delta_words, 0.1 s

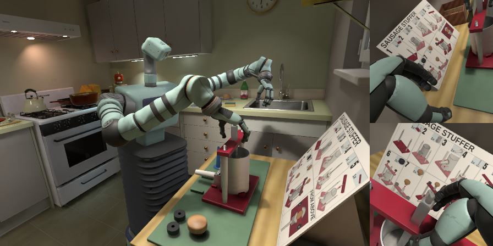R 144 229 604, 16 94 31, 87 2 -50, 51, tips 12 7 105, 18 71 106, 4 71 105. L 341 187 910, -33 94 -9, -27 0 96, 39, tips 13 -13 104, 18 -65 106, 4 -65 105. Base. Camera 448, -2 28 96, 100 6 0

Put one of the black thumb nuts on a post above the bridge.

R left 12 up 25 near 13 tipnear 1 cw 2 tipleft 1 open 1t500499500i500501500m500500500 L right 0 open 1t500500500i500499500m500499500 B500500500
